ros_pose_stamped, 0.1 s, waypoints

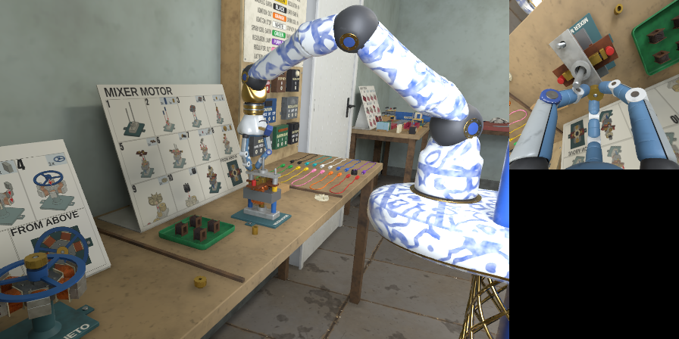R 572 70 160, 1 -1 -100, 89 46 0, 17, tips 0 -16 146, 17 6 146, -14 8 145. Base. Camera 53 994 412, 47 -85 -25, -87 -49 3
pose: {position: {x: 0.5722, y: 0.0703, z: 0.1601}, orientation: {x: 0.520, y: 0.854, z: -0.002, w: 0.005}}
gripper: {position: 0.0172}
thumb: {thumb_x: 0.0000, thumb_y: -0.0157, thumb_z: 0.1457}
index: {index_x: 0.0174, index_y: 0.0062, index_z: 0.1462}
middle: {middle_x: -0.0137, middle_y: 0.0077, middle_z: 0.1451}
base: {forward: 0.0000, left: 0.0000, turn_left: 0.000}

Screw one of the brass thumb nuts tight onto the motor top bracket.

pose: {position: {x: 0.5723, y: 0.0708, z: 0.1601}, orientation: {x: 0.523, y: 0.852, z: -0.002, w: 0.005}}
gripper: {position: 0.0187}
thumb: {thumb_x: 0.0000, thumb_y: -0.0167, thumb_z: 0.1457}
index: {index_x: 0.0184, index_y: 0.0062, index_z: 0.1462}
middle: {middle_x: -0.0147, middle_y: 0.0077, middle_z: 0.1451}
base: {forward: 0.0000, left: -0.0001, turn_left: 0.000}
